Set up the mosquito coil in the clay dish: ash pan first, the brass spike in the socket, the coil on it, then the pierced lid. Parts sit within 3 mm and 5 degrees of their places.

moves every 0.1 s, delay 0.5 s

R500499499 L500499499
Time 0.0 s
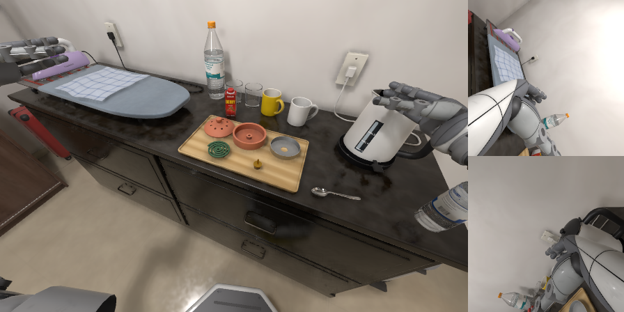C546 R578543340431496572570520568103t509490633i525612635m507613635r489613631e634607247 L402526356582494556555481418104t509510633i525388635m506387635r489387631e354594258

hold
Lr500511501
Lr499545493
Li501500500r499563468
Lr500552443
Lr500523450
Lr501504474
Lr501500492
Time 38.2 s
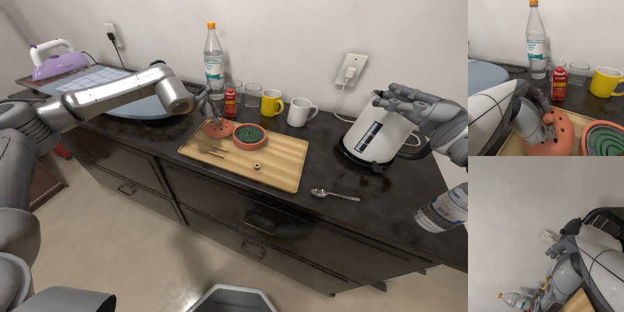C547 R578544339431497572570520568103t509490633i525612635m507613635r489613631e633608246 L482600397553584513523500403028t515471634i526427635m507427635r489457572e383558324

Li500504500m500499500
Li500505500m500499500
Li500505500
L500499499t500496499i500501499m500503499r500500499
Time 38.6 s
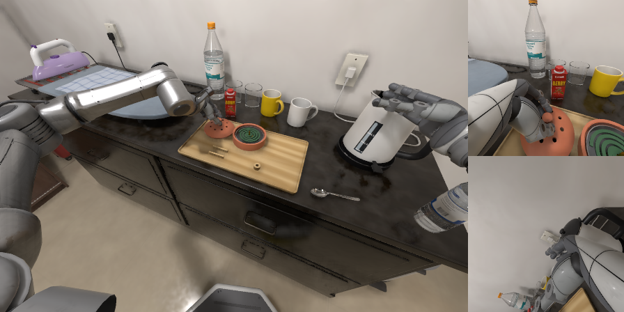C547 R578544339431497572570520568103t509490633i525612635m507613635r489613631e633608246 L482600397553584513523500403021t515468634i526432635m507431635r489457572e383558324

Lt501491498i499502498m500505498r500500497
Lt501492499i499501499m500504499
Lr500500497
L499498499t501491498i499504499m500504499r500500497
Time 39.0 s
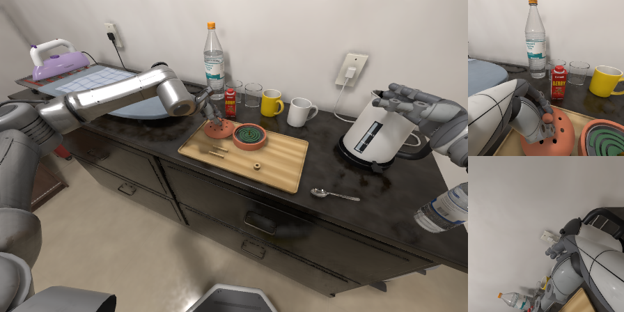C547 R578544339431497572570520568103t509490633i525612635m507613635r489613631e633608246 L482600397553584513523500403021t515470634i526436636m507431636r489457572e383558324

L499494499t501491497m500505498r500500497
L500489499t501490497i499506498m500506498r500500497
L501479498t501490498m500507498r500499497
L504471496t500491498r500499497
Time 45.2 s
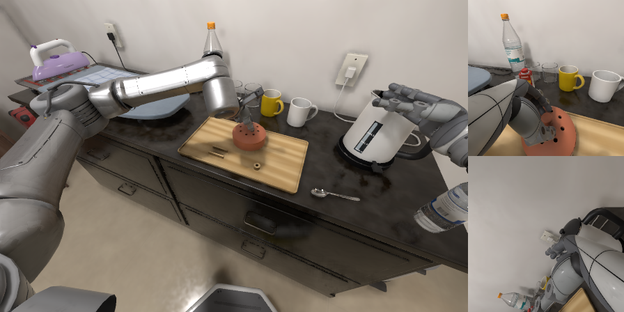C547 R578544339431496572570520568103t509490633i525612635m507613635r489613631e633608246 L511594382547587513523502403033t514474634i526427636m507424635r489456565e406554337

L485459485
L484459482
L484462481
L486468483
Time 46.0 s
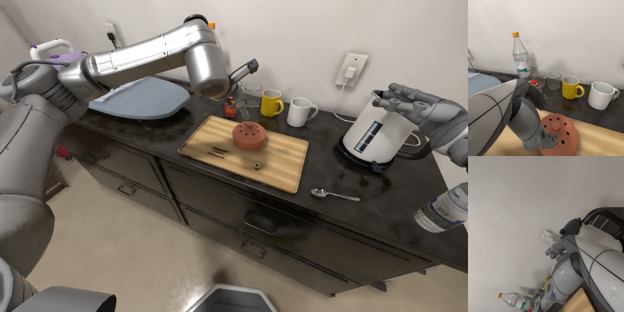C547 R578544339431496572570520568103t509490633i525612635m507613635r489613631e633608246 L505574376548587514523503403059t513486634i526412636m507412635r489457571e400542335

hold
L499498499
hold
L499499499
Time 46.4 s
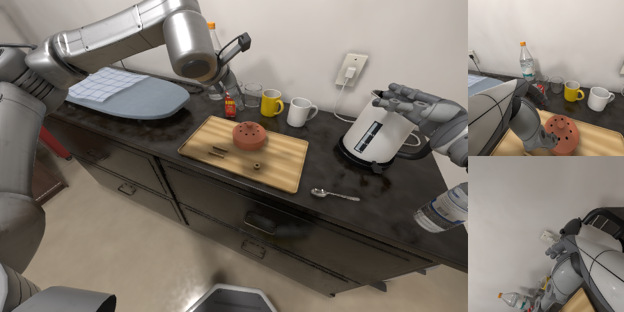C547 R578544339431496572570520568103t509490633i525612635m507613635r489613631e633608246 L500562370548587513523503403059t512487634i526412636m507411635r489457571e396534332

hold
hold
hold
hold
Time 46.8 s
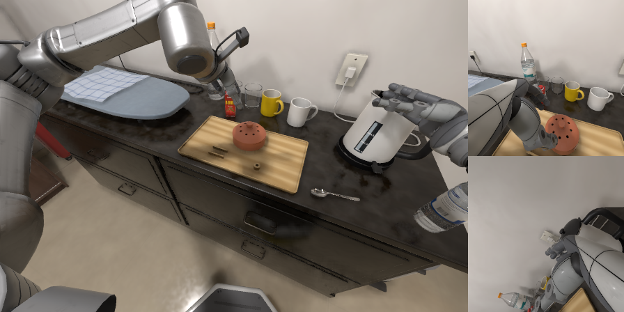C547 R578544339431496572570520568103t509490633i525612635m507613635r489613631e633608246 L499561369547587513523502403059t512487634i526412636m507411635r489457571e396534332

hold
hold
hold
hold
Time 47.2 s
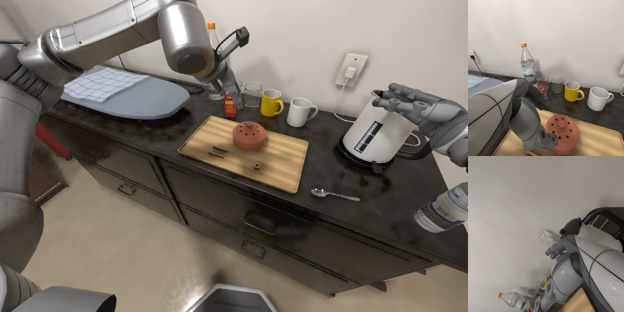C547 R578544339431496572570520568103t509490633i525612635m507613635r489613631e633608246 L499561369547587513523502403059t512487634i526412636m507411635r489457571e396534332

hold
hold
hold
hold
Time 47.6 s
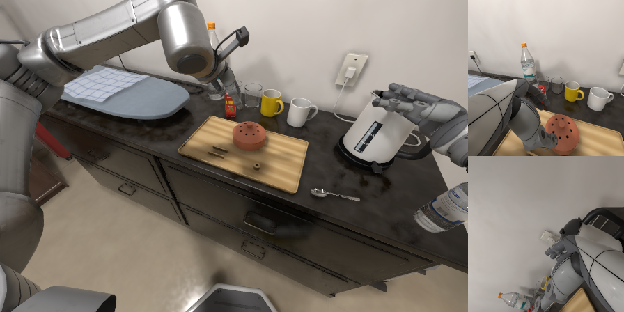C547 R578544339431496572570520568103t509490633i525612635m507613635r489613631e633608246 L499561369547587513523502403059t512487634i526412636m507411635r489457571e396534332

done
